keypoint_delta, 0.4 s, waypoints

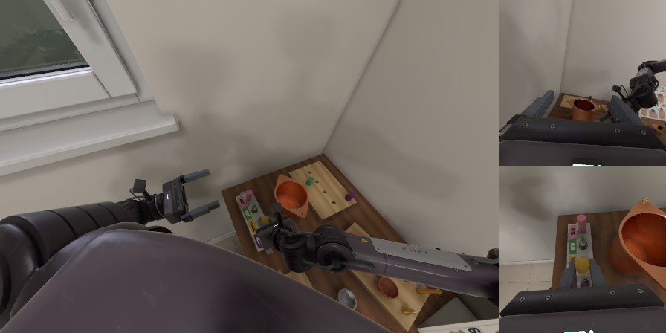R 53 582 200, -27 76 60, 91 0 42, 24. L -113 412 237, 92 -4 38, 38 -11 -92, 110. Base. Camera 697, 0 80 60, 100 0 0

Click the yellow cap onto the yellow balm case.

R489505523509500504491501496 L500500500 B500500500
